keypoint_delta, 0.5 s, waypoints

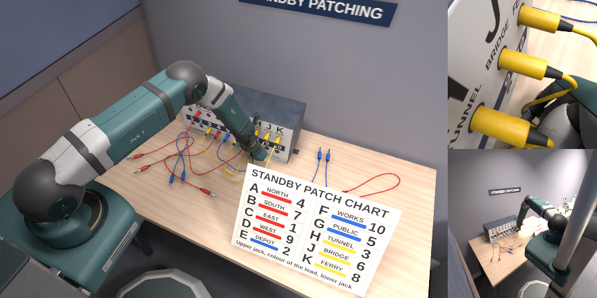R 73 915 770, -22 74 64, 67 59 -45, 2, tips 16 35 106, 18 57 108, 6 45 63. Base. Camera 963, -3 76 65, 100 5 0

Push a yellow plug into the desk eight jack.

R501501503513497508507491512t505521487i505479485m500499501 B500500500
